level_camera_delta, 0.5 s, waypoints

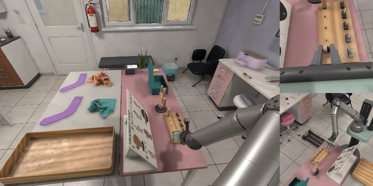R 237 717 508, -7 71 70, 100 0 10, 17. Camera 794, 0 62 79, 100 0 0

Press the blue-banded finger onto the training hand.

R499457528500500500483
